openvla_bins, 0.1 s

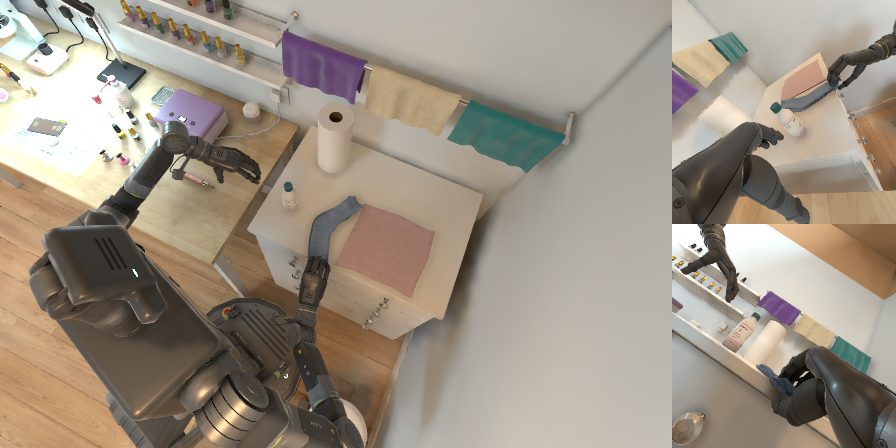R -70 128 1126, 16 -57 81, 14 -79 -59, 20, tips 15 31 124, 21 65 125, 4 66 125, -13 63 122, -28 64 109. L -303 -136 1104, 13 42 90, -99 0 14, 96, tips 15 12 123, 21 -106 124, 4 -106 125, -13 -107 122, -28 -104 102. Base. Camera 1397, 5 -41 -91

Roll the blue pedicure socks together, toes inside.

129 127 127 128 128 128 11 129 134 127 128 125 127 128 126 127 128 127 128 128 128 128 128 128 128 128 128 128 255 128 128 128 128 128 128 128 128 128 128 128 128 128 128 128 128 128 128
